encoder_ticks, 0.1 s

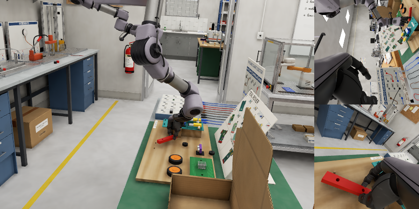R joints -28 14 86 62 -61 -104, 138 -247 47, 0 6 -100, 20 98 6, 3, tips 16 34 124, 22 60 125, 5 44 63, -12 43 56, -28 40 51. L joints -24 75 109 158 -45 -159, 397 311 430, 75 -44 -50, 33 90 -30, 23, tips 15 -20 124, 23 -73 126, 5 -43 74, -11 -40 66, -27 -37 59. Torso joints 790. Base. Camera -700 -1116 597, 61 73 -31, 78 -63 6
1728,2212,3031,2753,1359,862,3,16,34,124,22,60,125,5,44,63,-12,43,56,-28,40,51,1772,2898,3291,3840,1537,236,23,15,-20,124,23,-73,126,5,-43,74,-11,-40,66,-27,-37,59,790,0,0,2048

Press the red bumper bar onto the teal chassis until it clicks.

1731,2212,3025,2755,1360,859,0,22,62,113,20,34,112,5,45,63,-12,43,56,-28,41,51,1772,2898,3291,3840,1536,236,22,15,-20,124,23,-73,126,5,-43,74,-11,-40,65,-27,-37,59,790,0,0,2048
